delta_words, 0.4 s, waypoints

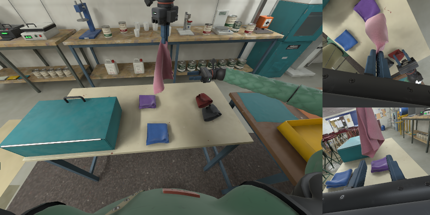R 186 410 639, -100 5 -5, -5 0 100, 44. L 16 189 597, 0 100 0, 73 0 69, 4. Base. Head -5 48. Camera 626, 0 75 67, 100 0 0

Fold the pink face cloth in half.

R left 40 up 2 near 22 cw 12 tipright 2 L right 0 tipaway 0 close 4 B500500500
